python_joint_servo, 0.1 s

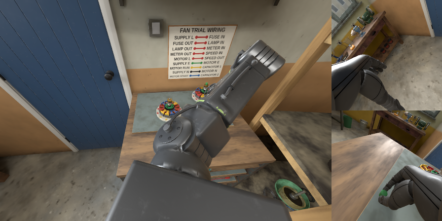R joints 55 130 -124 87 -8 64 61, 12 -559 891, -11 23 -97, 90 43 0, 3, tips 13 29 104, 13 51 105, 6 37 59, -8 33 52, -18 33 47. L joints -29 128 25 121 78 -44 66, 504 262 1067, 0 0 -100, -100 0 0, 81, tips 13 10 103, 18 -89 104, 3 -90 105, -11 -90 102, -24 -88 86. Torso joints 729. Base. Head -75 43. Camera 72 -82 1404, 19 -71 -68, -97 -26 0
right.servo_j([0.965, 2.274, -2.156, 1.510, -0.145, 1.121, 1.064])
right.gripper.move(0.003)
right.move_thumb(0.013, 0.029, 0.104)
right.move_index(0.013, 0.051, 0.105)
right.move_middle(0.006, 0.037, 0.059)
right.move_ring(-0.008, 0.033, 0.052)
right.move_little(-0.018, 0.033, 0.047)
left.servo_j([-0.513, 2.242, 0.441, 2.106, 1.367, -0.761, 1.145])
left.gripper.move(0.081)
left.move_thumb(0.013, 0.010, 0.103)
left.move_index(0.018, -0.089, 0.104)
left.move_middle(0.003, -0.090, 0.105)
left.move_ring(-0.011, -0.090, 0.102)
left.move_little(-0.024, -0.088, 0.086)
torso.move(0.729)
base.move(0.000, 0.000, 0.000)
head.move(-1.310, 0.751)

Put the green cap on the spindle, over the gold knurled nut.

right.servo_j([0.851, 2.338, -2.004, 1.560, -0.121, 1.159, 1.153])
right.gripper.move(0.000)
right.move_thumb(0.013, 0.037, 0.102)
right.move_index(0.014, 0.043, 0.103)
right.move_middle(0.006, 0.037, 0.057)
right.move_ring(-0.008, 0.034, 0.051)
right.move_little(-0.018, 0.033, 0.046)
head.move(-1.308, 0.751)
